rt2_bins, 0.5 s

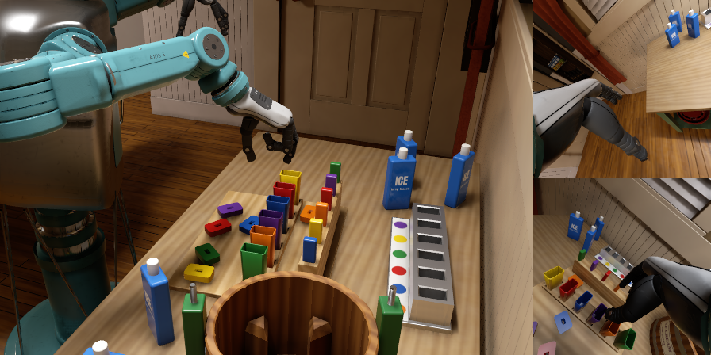R 419 -398 215, 6 15 -99, 92 -40 0, 32, tips 15 13 125, 15 76 125, 7 43 73. L 398 173 304, 0 0 -100, -100 0 0, 96, tips 15 12 123, 21 -106 124, 4 -106 125. Base. Camera 184 -1203 628, 24 84 -48, 96 -27 0

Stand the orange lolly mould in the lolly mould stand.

0 112 88 76 136 125 105 160 128 129 127 128 128 128 128 128 128 128 128 128 128 128 128 0 128 128 128 128 128 128 128 128 128 128 128 128
